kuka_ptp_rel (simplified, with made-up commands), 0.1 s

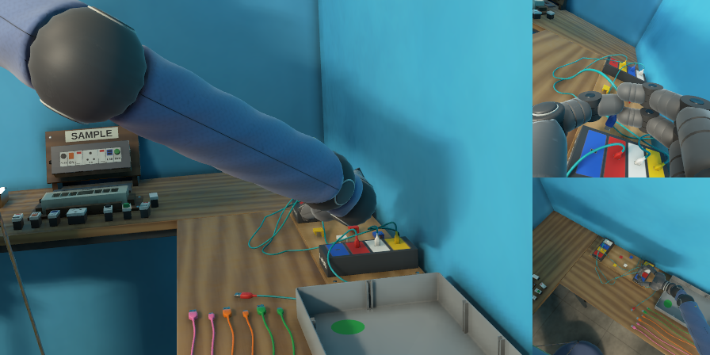R joints 57 58 -90 90 -7 41 119, 782 -206 156, 20 95 -23, 91 -10 39, 0, tips 0 -9 159, 15 5 160, -15 6 160. Torso joints 861. Base. Camera 340 -1481 537, 23 94 -24, 97 -25 -6

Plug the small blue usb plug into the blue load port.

PTP_REL {A1 -0.23, A2 -0.09, A3 0.08, A4 -0.21, A5 0.26, A6 0.23, A7 -0.08}
GRIP(0.4)
